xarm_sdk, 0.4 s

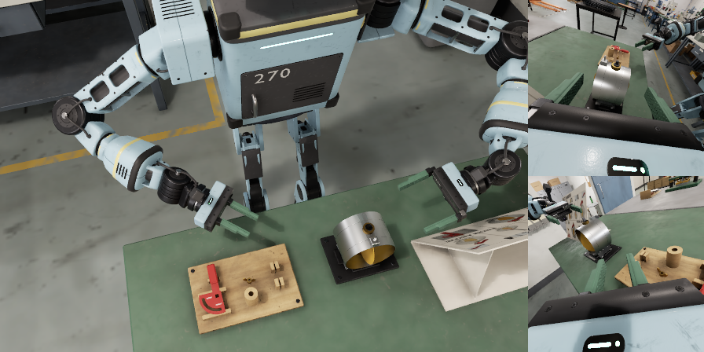R 402 -196 127, 64 75 -20, 75 -66 -9, 37. L 488 184 182, 7 -96 -29, -100 -8 1, 109. Base. Camera 882 -265 1097, -53 12 -84, 26 97 -2
right.set_servo_cartesian([401.8, -196.1, 127.5, -154.6, -77.2, 23.7])
right.set_gripper_position(285)
left.set_servo_cartesian([488.3, 183.9, 182.2, 177.3, -73.4, -82.8])
left.set_gripper_position(843)
base.move(0.0, 0.0, 0.0)

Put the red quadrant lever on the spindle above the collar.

right.set_servo_cartesian([421.4, -233.9, 116.8, -156.3, -72.0, 13.0])
left.set_servo_cartesian([499.4, 191.2, 189.5, 178.6, -73.1, -88.9])
base.move(0.1, 0.0, 0.0)
